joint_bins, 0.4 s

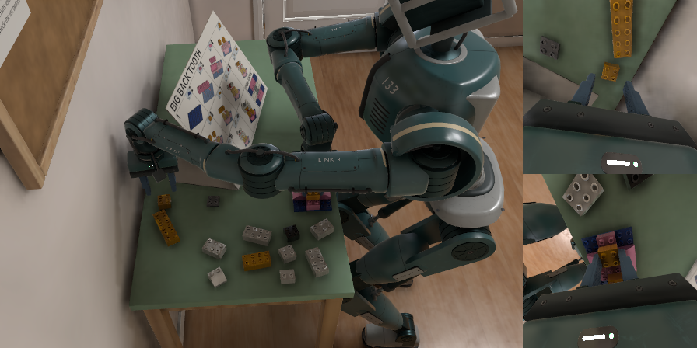R joints 81 -2 -95 110 -100 89 14, 259 88 765, 0 0 -100, 99 15 0, 30. L joints 86 8 -91 35 88 -86 -45, 633 131 784, 0 1 -100, 96 29 1, 51. Torso joints 257. Base. Camera 268 843 1694, 10 -65 -76, -99 -12 -3

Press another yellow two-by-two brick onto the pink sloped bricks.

130 128 130 130 129 130 129 119 116 125 129 120 122 139 124 45 128 128 128 128
